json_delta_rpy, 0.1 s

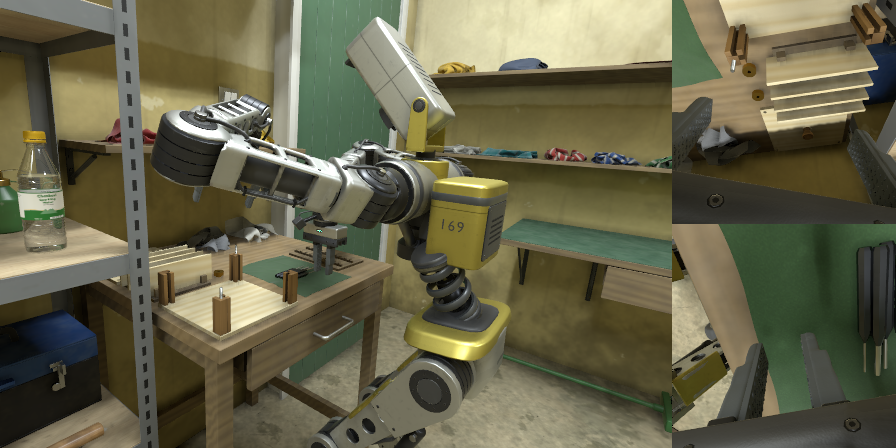R 282 26 845, 0 0 -100, 100 -1 0, 28. L 407 248 1034, 43 1 -90, 33 93 17, 110. Base. Camera -298 791 1182, 57 -79 -22, -80 -59 6

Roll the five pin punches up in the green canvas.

{"right": {"position": {"x": -0.4, "y": -0.1, "z": -8.0}}}
